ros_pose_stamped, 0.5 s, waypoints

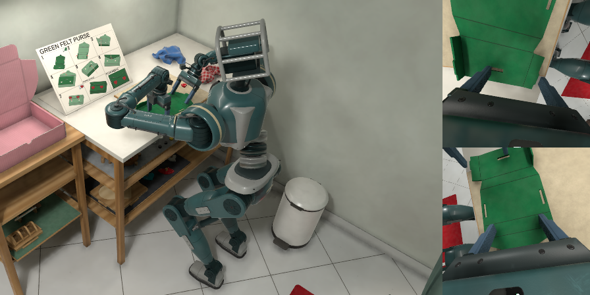R 396 -123 29, 9 62 -78, 99 -14 0, 90. L 373 69 36, 1 0 -100, -99 13 -1, 100. Base. Camera -572 1257 1154, 34 -69 -64, -82 -55 14
right_pose: {position: {x: 0.3957, y: -0.1234, z: 0.0293}, orientation: {x: -0.711, y: -0.621, z: -0.250, w: 0.215}}
right_gripper: {position: 0.0899}
left_pose: {position: {x: 0.3732, y: 0.0695, z: 0.0364}, orientation: {x: -0.661, y: 0.751, z: -0.003, w: 0.004}}
left_gripper: {position: 0.1000}
base: {forward: 0.0000, left: 0.0000, turn_left: 0.000}

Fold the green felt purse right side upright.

right_pose: {position: {x: 0.3959, y: -0.1235, z: 0.0244}, orientation: {x: -0.712, y: -0.622, z: -0.250, w: 0.211}}
right_gripper: {position: 0.0900}
left_pose: {position: {x: 0.3784, y: 0.0687, z: 0.0260}, orientation: {x: -0.661, y: 0.751, z: -0.001, w: 0.003}}
base: {forward: 0.0002, left: -0.0001, turn_left: 0.000}
